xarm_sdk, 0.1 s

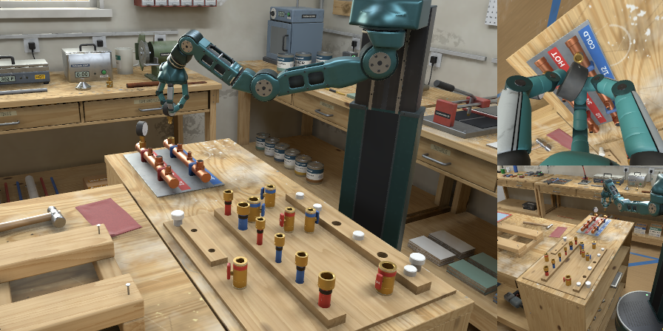R 275 -615 168, 0 -6 -100, 5 100 -6, 12, tips 0 -29 152, 7 4 147, -6 4 148. Base. Camera 1513 369 594, -81 -45 -37, -49 87 3
arm.set_servo_cartesian([275.1, -614.9, 168.1, -176.4, -0.1, 177.2])
arm.set_gripper_position(71)
arm.move_thumb(0.0, -28.6, 152.0)
arm.move_index(6.6, 3.8, 147.3)
arm.move_middle(-6.2, 3.6, 148.4)
base.move(0.0, 0.0, 0.0)

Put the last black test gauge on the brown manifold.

arm.set_servo_cartesian([274.8, -614.0, 157.9, -177.1, 0.2, 177.2])
arm.set_gripper_position(69)
arm.move_thumb(0.0, 14.3, 124.0)
arm.move_index(-1.4, -17.2, 135.3)
arm.move_middle(9.8, -20.4, 128.4)
